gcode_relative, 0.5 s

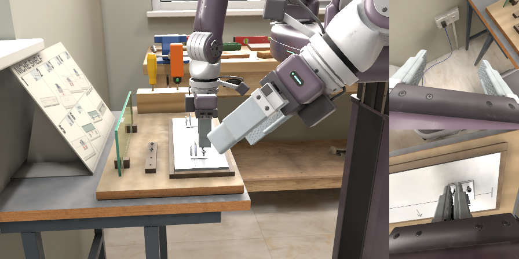R 340 51 850, 1 0 -100, 2 100 0, 8. L 341 452 1016, 67 -25 -69, -55 -80 -24, 94. Base. Camera 435 901 1190, -8 -94 -34, -100 9 -1

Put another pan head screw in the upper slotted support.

T1 G91 G1 X-0.5 Y0.4 Z-5.1 A0.0 B0.0 C0.0 S0.1
